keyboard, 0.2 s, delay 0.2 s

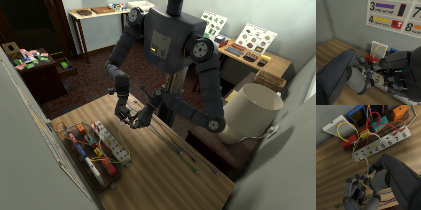R -72 643 478, 65 58 -50, -69 72 -6, 0, tips 15 38 124, 16 57 125, 7 44 67, -10 40 59, -21 40 53. L -66 660 472, -69 72 -10, -3 12 99, 3, tips 18 -34 106, 18 -58 108, 6 -45 63, -10 -43 56, -22 -42 50. Base. Camera 856, 9 72 69, 99 -12 0

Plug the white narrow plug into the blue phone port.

R> middle 0 1 -1 ring 0 0 -1 L> z4 thumb 0 4 2 index 0 -3 1
